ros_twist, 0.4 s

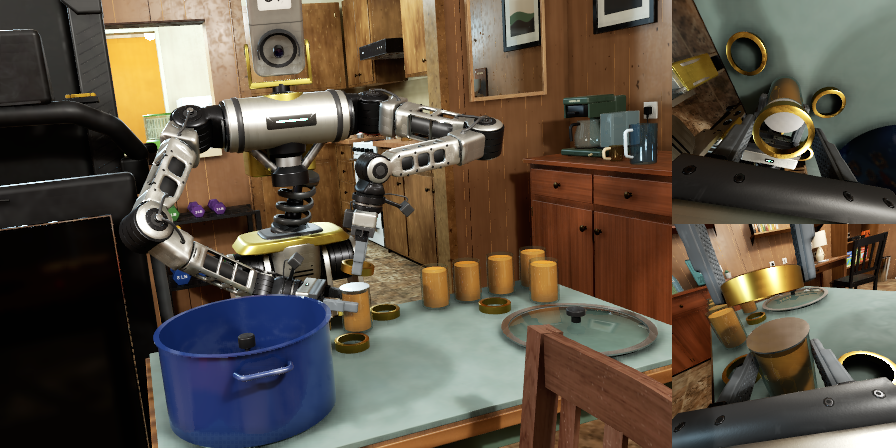R 295 53 76, 45 88 -17, 89 -45 0, 65. L 302 68 158, -9 -21 -97, 91 -41 1, 70. Base. Camera 1525 -345 492, -94 28 -18, 30 95 -9

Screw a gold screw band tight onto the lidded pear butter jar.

right_twist: {linear: {x: 0.000, y: 0.000, z: 0.000}, angular: {x: 0.00, y: 0.00, z: 0.00}}
right_gripper: {position: 0.060}
left_twist: {linear: {x: -0.003, y: -0.004, z: -0.003}, angular: {x: -0.03, y: 0.03, z: 0.06}}
left_gripper: {position: 0.055}
cmd_vel: {linear: {x: 0.000, y: 0.000}, angular: {z: 0.000}}
